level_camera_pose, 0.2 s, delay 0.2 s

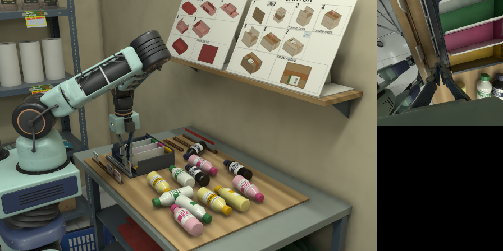R -236 652 1417, 0 100 1, 82 -1 57, 3. Base. Camera 726, 0 34 94, 100 1 0
R441663604500600501582499557003 B500500500

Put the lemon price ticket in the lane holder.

R441667604499600501582500557000
